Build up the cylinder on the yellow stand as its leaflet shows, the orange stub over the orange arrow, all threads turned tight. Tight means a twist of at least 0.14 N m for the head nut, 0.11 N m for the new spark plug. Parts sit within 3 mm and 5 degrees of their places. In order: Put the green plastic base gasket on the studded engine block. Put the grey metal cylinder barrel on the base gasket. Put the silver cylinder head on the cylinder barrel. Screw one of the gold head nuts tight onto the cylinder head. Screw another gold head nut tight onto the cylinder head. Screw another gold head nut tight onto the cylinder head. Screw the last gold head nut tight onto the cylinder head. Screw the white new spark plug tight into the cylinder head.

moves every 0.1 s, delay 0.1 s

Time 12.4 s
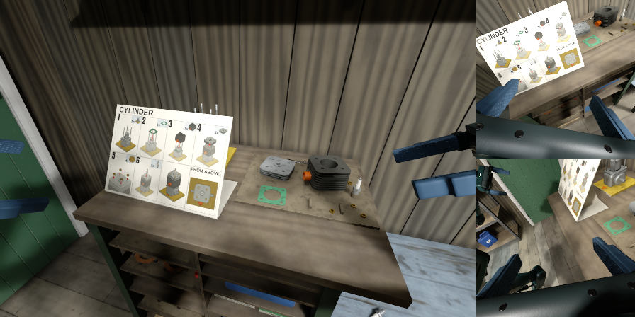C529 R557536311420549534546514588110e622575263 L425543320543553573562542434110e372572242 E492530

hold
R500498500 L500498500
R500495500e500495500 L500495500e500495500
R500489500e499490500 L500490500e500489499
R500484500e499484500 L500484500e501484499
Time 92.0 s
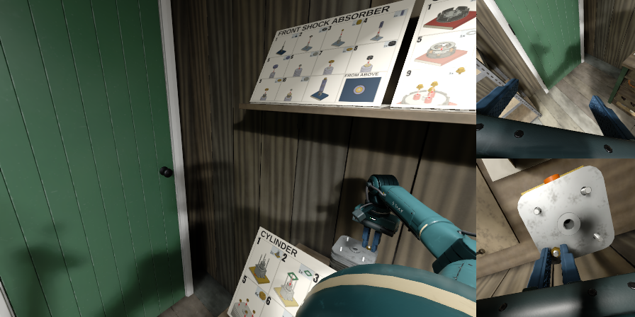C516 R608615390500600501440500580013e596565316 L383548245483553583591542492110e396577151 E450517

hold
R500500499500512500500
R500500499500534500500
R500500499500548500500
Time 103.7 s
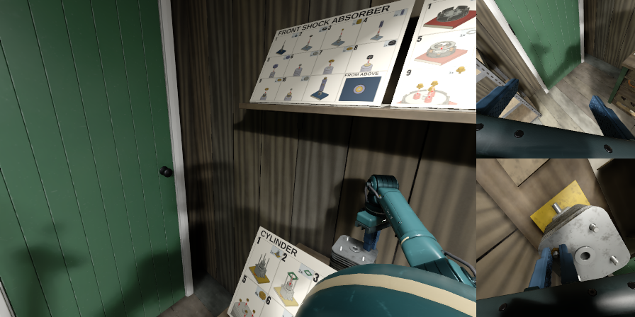C516 R608616390501600500407501464013e589577319 L383548245483553583591542492110e396576152 E450517

hold
hold
R500493500
R500483500
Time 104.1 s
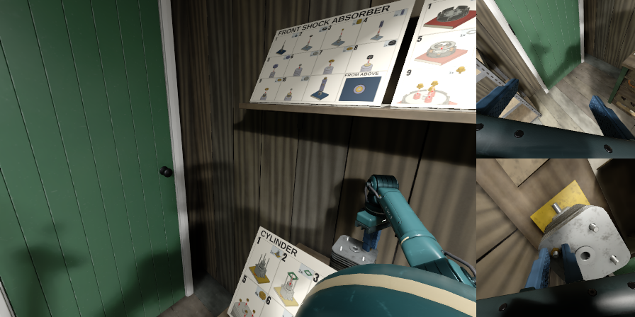C516 R608616390501600500407501464020e589577319 L383548245483553583591542492110e396576151 E450517

R503479492500494500500e509492494
R509483477500485500500e518496479
R515494463500478501500e524501464
R519505456500473501500e524505455
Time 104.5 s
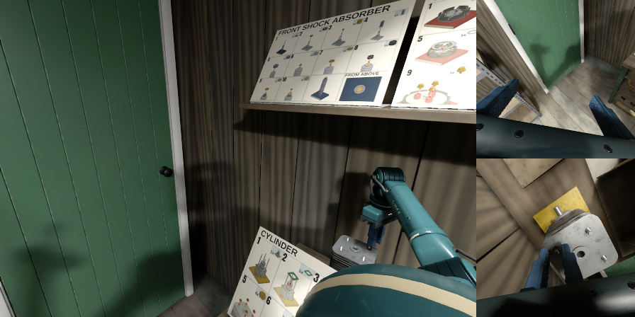C516 R610608385501600500411501455020e593575315 L383548245483553583591542492110e396576151 E450517

R520513453500469500500
R519516453500467500500
R519518453499466500500
R520519454499465500500e506509456
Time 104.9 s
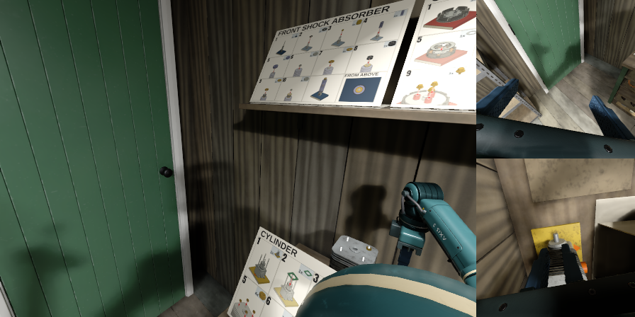C516 R617612368500600501435501424020e601579294 L383548245483553583591542492110e396577151 E450517

R519519454500464500500e504508456
R518520454500463500500e503504456
R519520454499463500500e501500457
R519521454499462500500e499498459
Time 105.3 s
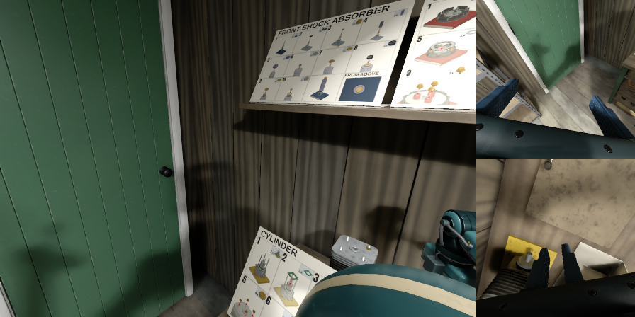C516 R626621345500600501490501401020e603582274 L383548245483553583591542492110e396576151 E450517

R519521455500462501500e494503463
R519521455500461501500e489510466
R519521456500461500500e487512470
R518521455500461499500e487509471
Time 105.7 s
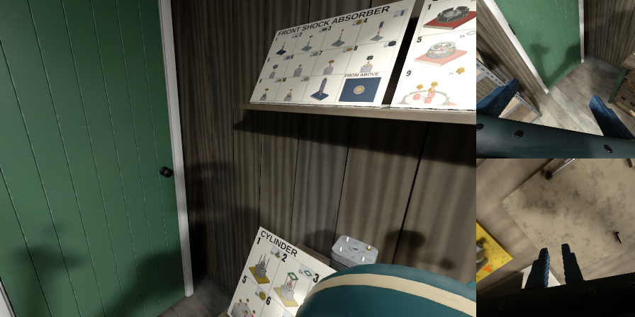C516 R634630324499600500546501411020e600583258 L383548245483553583591542492110e396577152 E450517

R519521455500462499500e486509475
R519521455500463500500e485511480
R518522455500463500500e487507481
R518522456500463500500e488505483
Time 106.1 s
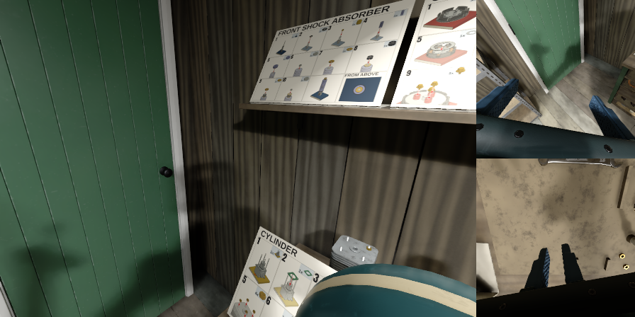C516 R641639307500600500584500445020e593588247 L383548245483553583591542492110e396577151 E450517

R519522455500464499500e489506486
R519521456500466499500e491504489
R519522455500467500500e495498489
R519522455500468500500e499494490
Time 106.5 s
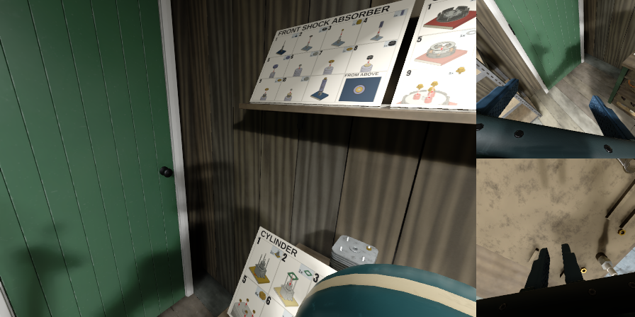C516 R649650284500600500600500503020e588590240 L383548245483553583591542492110e396577151 E450517

R518520457500472499500e501493493
R516517463500478499500e502494497
R513514470500485499500e503496500
R509511479500492500500e503499502
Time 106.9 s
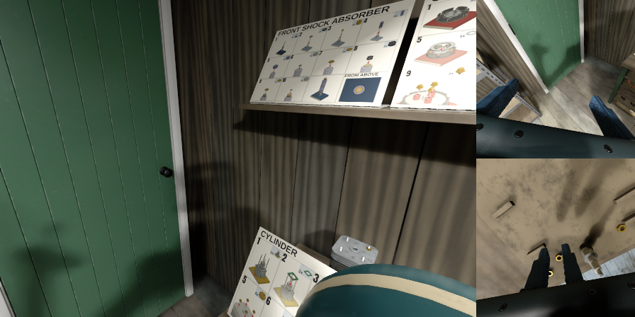C516 R656658267500600500592500540020e589587237 L383548245483553583591542492110e396577151 E450517

R506507487
R502503495500499500500
R500500499
hold
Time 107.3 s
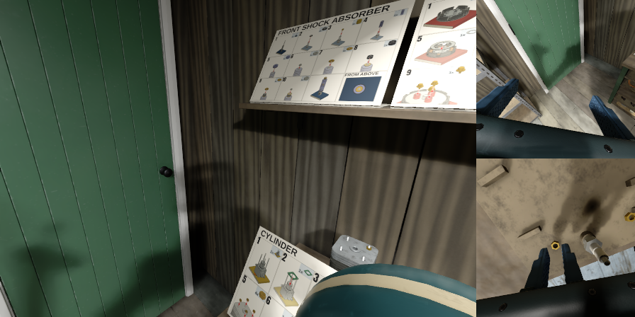C516 R659662259500600500587500550020e590587238 L383548245483553583591542492110e396576151 E450517

hold
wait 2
R500501500
hold
hold
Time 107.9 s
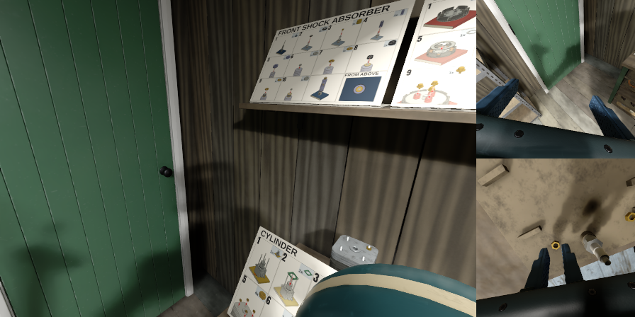C516 R659662259500600500587500550020e590587238 L383548245483553583591542492110e396576151 E450517

hold
R500505501
R499510501
R499513501
R500512500
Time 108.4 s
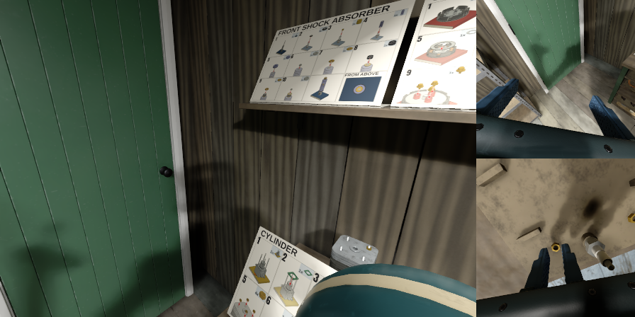C516 R659664259500600500587500550020e590587239 L383548245483553583591542492110e396576151 E450517

R501508500
R500504500
hold
hold
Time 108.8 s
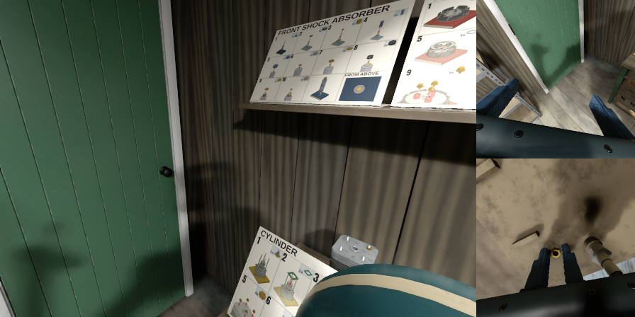C516 R659668259500600500587500550020e590588241 L383548245483553583591542492110e396576151 E450517

R500500500499500500480
hold
R501500500
hold
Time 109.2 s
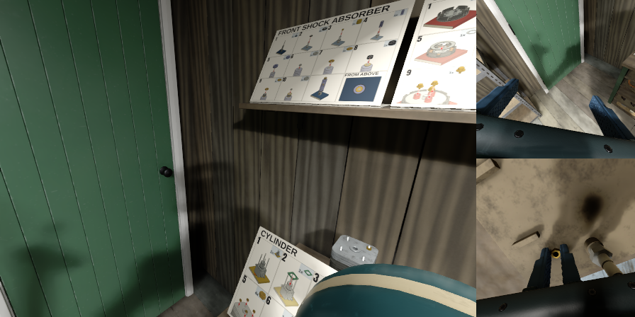C516 R659668259500600500587500550013e590588241 L383548245483553583591542492110e396576151 E450517

hold
hold
R499489501500499500500
R496477505500497500500
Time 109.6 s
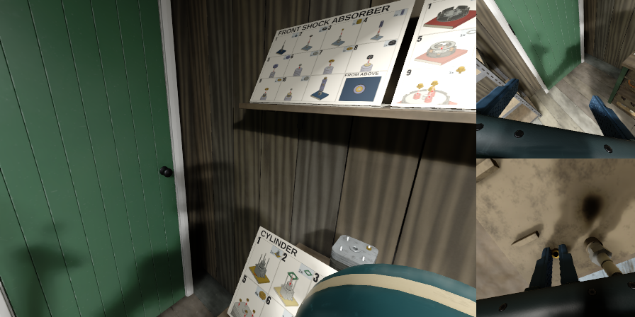C516 R659668259500600499586500550012e590588241 L383548245483553583591542492110e396576151 E450517

R490471516500492500500e492499487
R483471528500487500500e489507492
R478472536500485500500e489511498
R476473540500484501500e494508501
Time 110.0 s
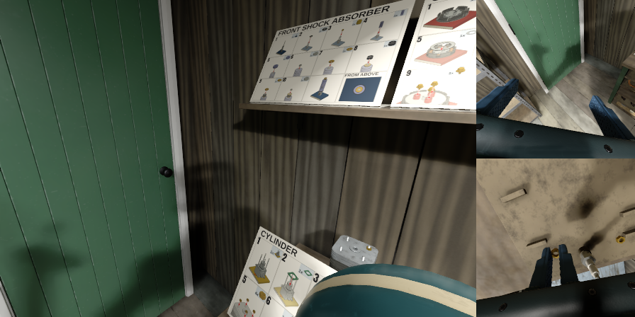C516 R655657266501600499580500560012e587588236 L383548245483553583591542492110e396576152 E450517

R476475541500482501500e500503503
R475476542500481501500e504499504
R475477542500481501500e506498507
R475478542500481500500e508497510
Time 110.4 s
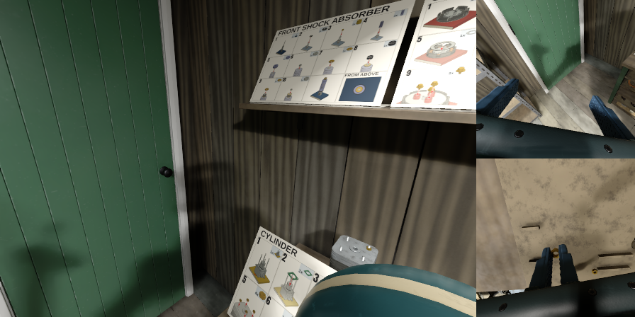C516 R643644286501600500559500581012e586590237 L383548245483553583591542492110e396576151 E450517

R476480540500481500500e510497512
R477480540500481501500e511497515
R477482539500482501500e512496518
R477482539500482500500e512496520
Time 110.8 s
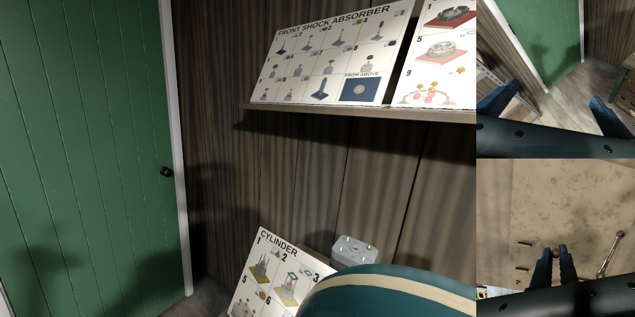C516 R633635305501600500533500594012e590589242 L383548245483553583591542492110e396577151 E450517

R477483539500481500500e513496523
R477483539500481501500e513494525
R477483539500481501500e513493527
R477483539500481500500e512493530
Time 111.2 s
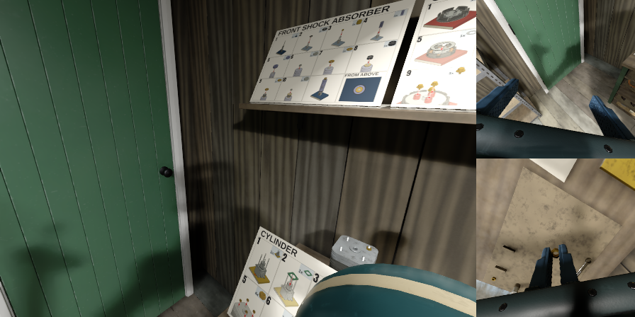C516 R624627322501600500505500600012e596587252 L383548245483553583591542492110e396577151 E450517

R477484539500481500500e511493532
R476484540501481501500e509492535
R476484541501482501500e508491537
R476485542500482500500e506490540
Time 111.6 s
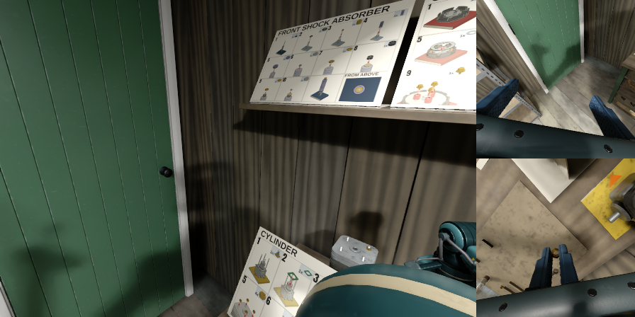C516 R615621338500600500479500598012e601583266 L383548245483553583591542492110e396577151 E450517

R475485542500481500500e504489542
R474485543500481500500e501487543
R474486544501482500500e498486544
R474487545501482500500e495485545
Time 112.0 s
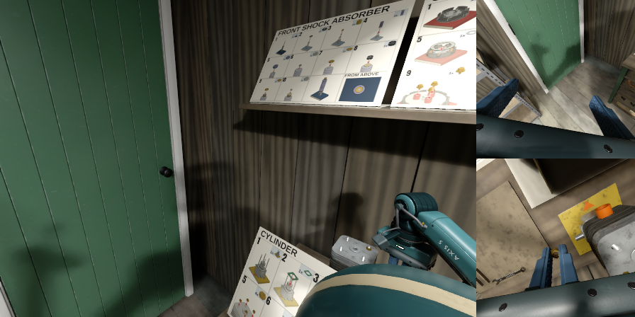C516 R603613359500600500449501586012e604578284 L383548245483553583591542492110e396577151 E450517

R473489546500482500500
R473490546500484500500
R476494542501487500500
R479498536501489500500
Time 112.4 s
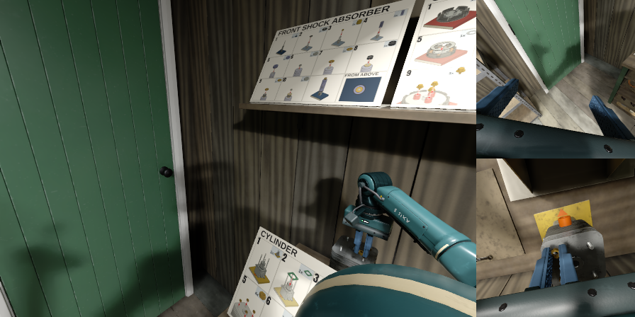C516 R591608380500600500429501570012e601570305 L383548245483553583591542492110e396577151 E450517

R484502527501494500500
R490504518
R495505509
R498505502
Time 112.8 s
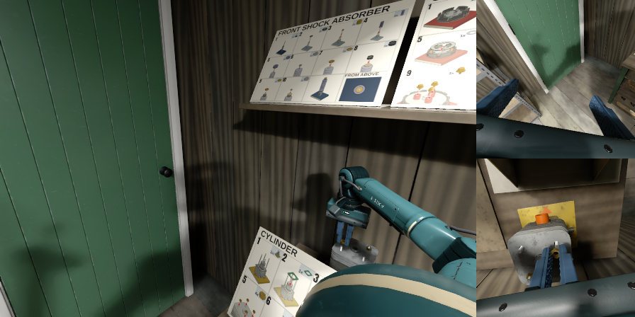C516 R586609390501600500424500565012e596565316 L383548245483553583591542492110e396577151 E450517

R500504500
R500503499
hold
hold
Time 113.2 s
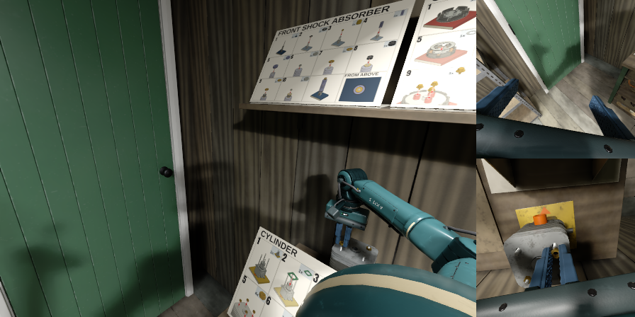C516 R585611390501600501424500565012e596565316 L383548245483553583591542492110e396577151 E450517

hold
R501501500
R501503499
R500504499
R500503500
R500502500
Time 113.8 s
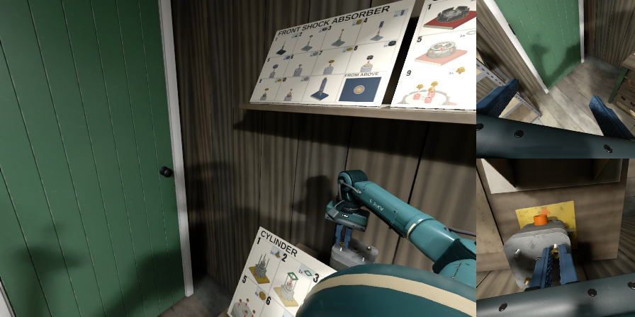C516 R585612390501600501424500565012e596565316 L383548245483553583591542492110e396577151 E450517

R500502500
R500502500
R500502500
R500504500
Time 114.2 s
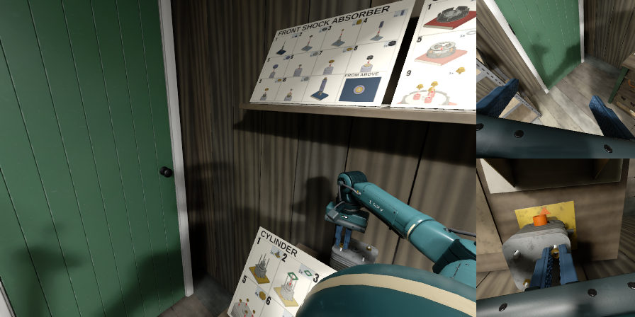C516 R585613390501600501424500565012e596565316 L383548245483553583591542492110e396577151 E450517

R501505500
R501504500
R500503500
R501503501
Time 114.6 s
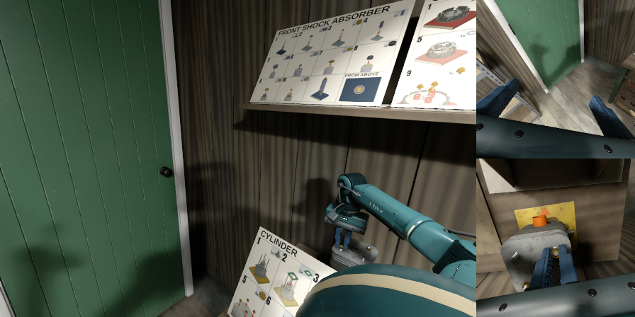C516 R585614390500600500424500565012e596566316 L383548245483553583591542492110e396577151 E450517

R501503500
hold
hold
R501502500500522500500
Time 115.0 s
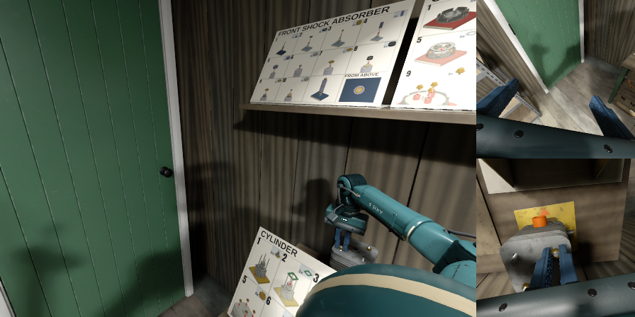C516 R585615390500600501424500565012e596566316 L383548245483553583591542492110e396577152 E450517

R501501501500544500500
R500501501500552500500
R500501501500552500500
R501501501500552500500
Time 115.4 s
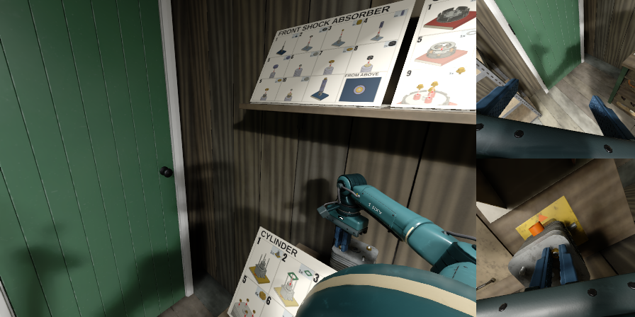C516 R585615390500600501467500594012e596567316 L383548245483553583591542492110e396577152 E450517

R501501500500553500500
R501501500500552500500
R501501500500552499500
R501501500500552499500
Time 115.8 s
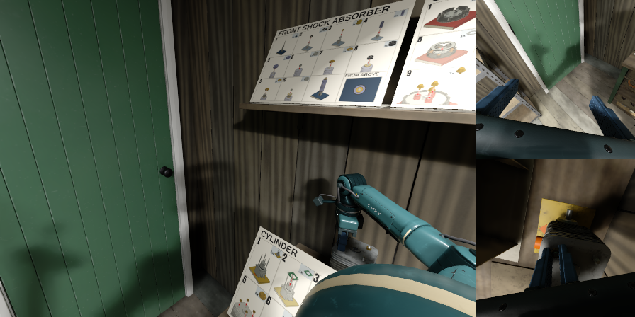C516 R585615391500600500544500590012e595569316 L383548245483553583591542492110e396577151 E450517

R501501500500552500500
R501501500500552500500
R501501500500552500500
R501501500500552500500
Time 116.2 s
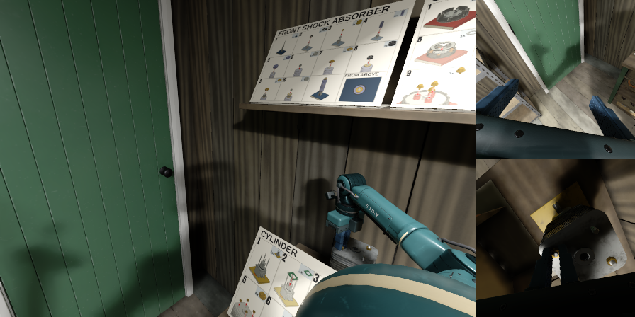C516 R585615391500600500595500532012e593572317 L383548245483553583591542492110e396577151 E450517

R501501500500552500500
R501501500500552500500
R501501500500552500500
R501501500500552500500e499503500
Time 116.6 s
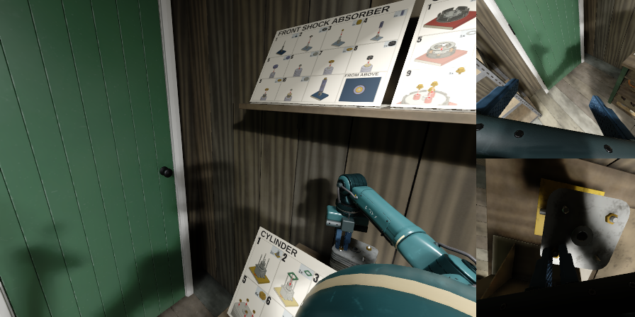C516 R586615391500600500593500464012e592575317 L383548245483553583591542492110e396577151 E450517

R501501500500552500500
R500501500500552500500e502498499
R500501500500553500500
R500501500500552500500e501499498
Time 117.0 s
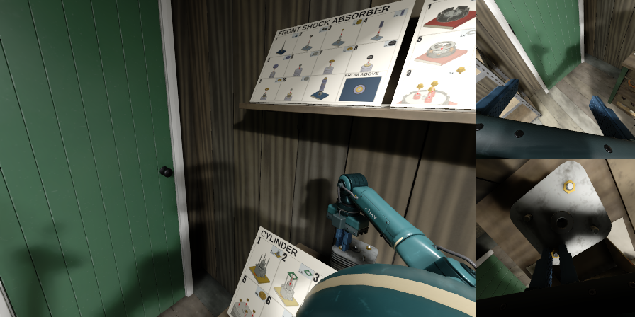C516 R586615391500600500530500405012e592575317 L383548245483553583591542492110e396576152 E450517

R500501500500552500500
R500501500500552500500
R500501500500552500500
R500501500500552500500
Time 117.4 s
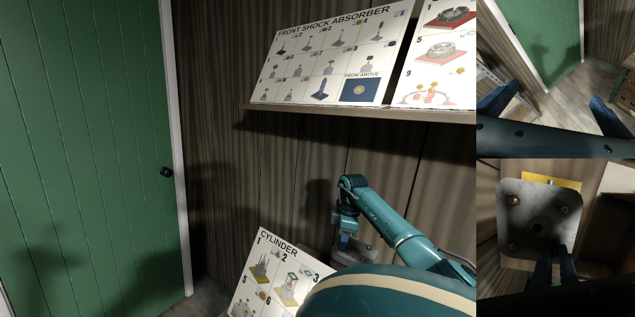C516 R586615390500600500462500407012e591577317 L383548245483553583591542492110e396577152 E450517

R500501500500548500500
R500501501500530500500
R500501501500511500500
hold
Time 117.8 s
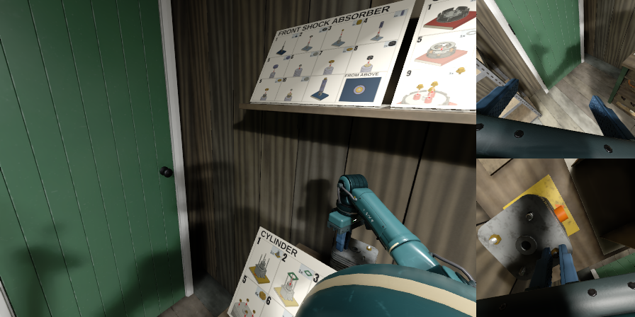C516 R586615390500600500409500458012e589580318 L383548245483553583591542492110e396577152 E450517

hold
R501501501500499500510
R501501501500499500508
hold
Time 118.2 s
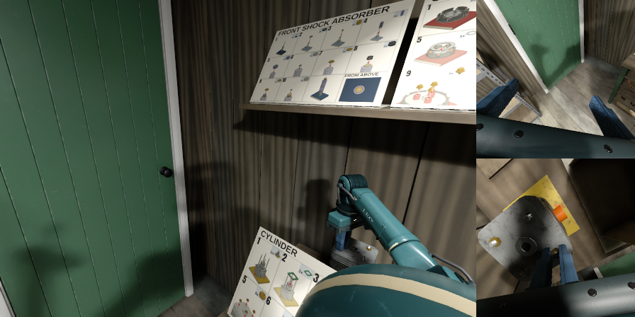C516 R586615390500600500408500460012e589580318 L383548245483553583591542492110e396577152 E450517

hold
R499499500500496500500
R500499500500478500500
R500500501500458500500
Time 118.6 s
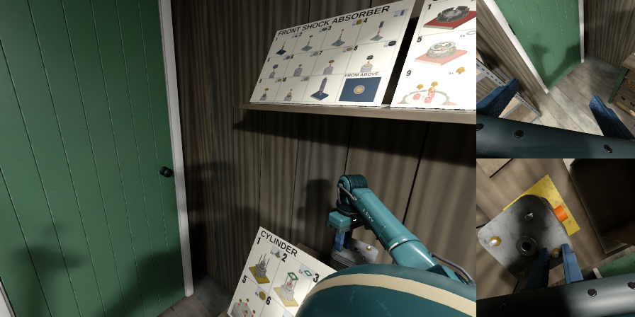C516 R586615390500600500410500457020e589580318 L383548245483553583591542492110e396577151 E450517

R500500501500449500500
R500500500500447500500
R500500500500447500500
R499499500500447500500
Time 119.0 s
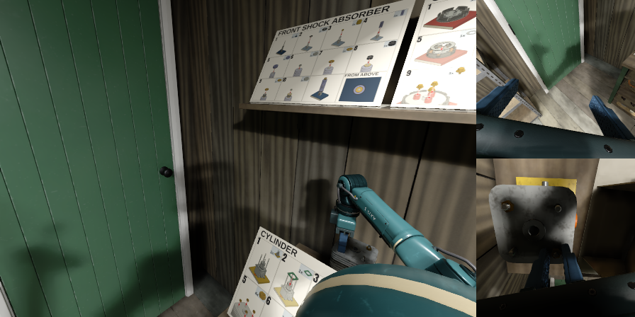C516 R586615390500600500459500409020e591576317 L383548245483553583591542492110e396577151 E450517

R499500500500448500500
R500500500500447500500
R500500500500447500500
R500500501500447501500
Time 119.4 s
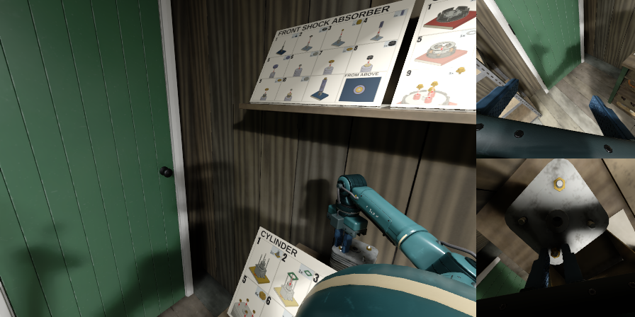C516 R586615390501600500528500404020e593572317 L383548245483553583591542492110e396577151 E450517

R500500500500447501500
R500500500500448500500
R500500500500448500500
R500500500500447500500
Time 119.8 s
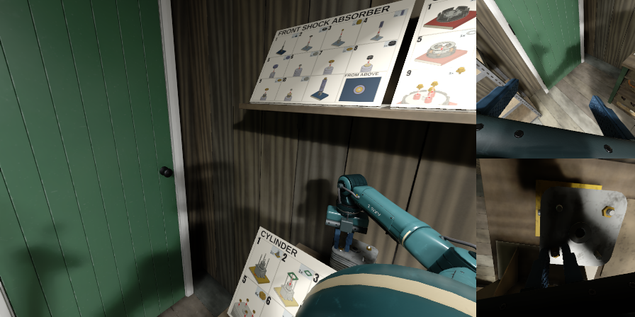C516 R586615390500600500593500463020e594570316 L383548245483553583591542492110e396577151 E450517

R500500500500447500500
R500500500500447500500
R500500500500448500500
R500500500500447500500
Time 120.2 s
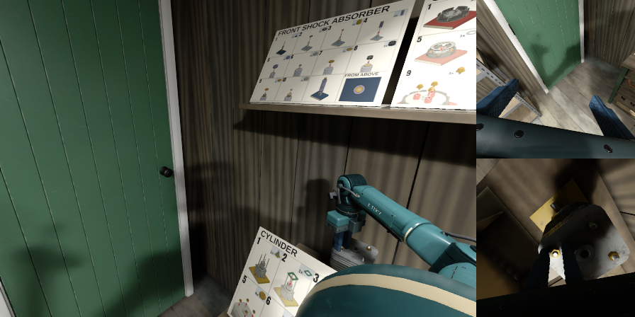C516 R586615390500600500591500541020e595567316 L383548245483553583591542492110e396577151 E450517

R500500500500447500500
R500500500500447500500e500501500
R500500500500447500500
R500500500499447500500
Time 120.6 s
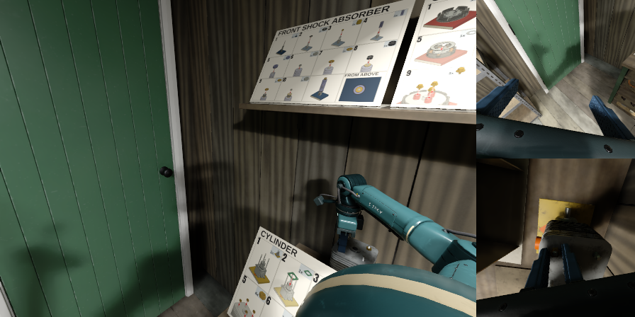C516 R586615391501600501542499591020e596566316 L383548245483553583591542492110e396577151 E450517

R500500500499448500500
R500500500500448500500e499504500
R500500500500447501500
R500500500500450500500
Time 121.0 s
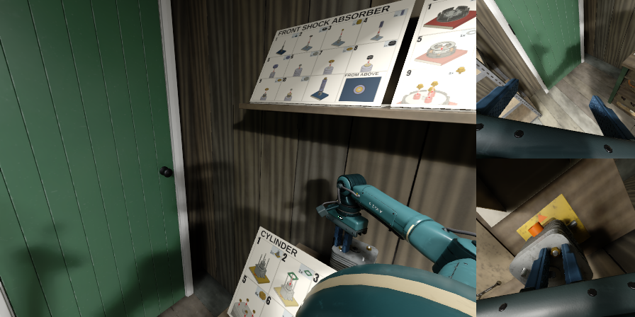C516 R586615391501600501455500589020e596566316 L383548245483553583591542492110e396576151 E450517

R500500500500470500500
R500500500500489500500
hold
R500500500500500500480
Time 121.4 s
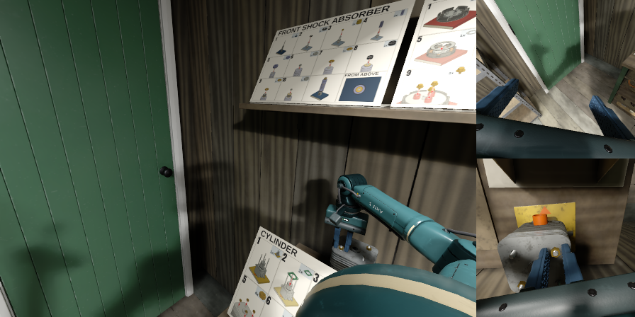C516 R586615391500600501419500558020e596565316 L383548245483553583591542492110e396576151 E450517

hold
hold
hold
R500500500500504500500
